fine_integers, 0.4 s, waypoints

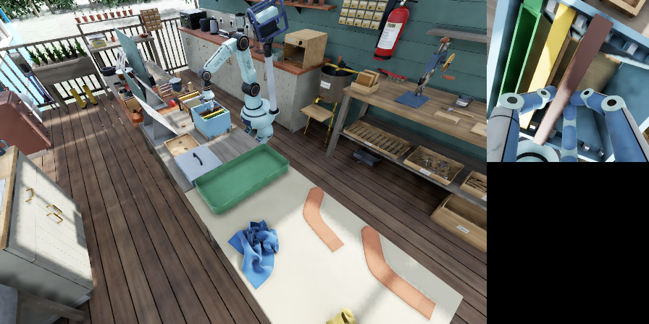R 380 19 191, 5 8 -100, -11 -99 -8, 13, tips 0 -25 147, 10 5 143, -5 6 145. Base. Camera 1000 1305 984, -41 -58 -70, -79 61 -5
37952,1945,19145,-30562,1641,-663,1287,0,-2472,14673,983,518,14325,-469,582,14454,0,0,0

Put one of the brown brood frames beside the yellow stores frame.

38162,1924,18512,-30545,1649,-368,0,0,-763,13896,1054,-174,14161,-273,-818,13953,-4,8,0
